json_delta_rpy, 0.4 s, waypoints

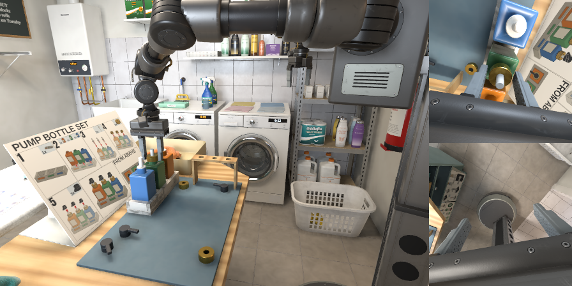R 370 -350 331, 0 0 -100, -42 -91 0, 110. L 608 362 152, -1 2 -100, 91 41 0, 45. Base. Camera -2 883 453, 54 -78 -32, -82 -57 -1

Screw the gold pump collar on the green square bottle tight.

{"right": {"position": {"x": -0.2, "y": 0.0, "z": -0.1}}, "left": {"position": {"x": 0.0, "y": -0.1, "z": -0.6}, "rotation": {"roll": -0.1, "pitch": -1.5, "yaw": 53.8}}, "base": {"forward": 0.2, "left": 0.0, "turn_left": 0.0}}
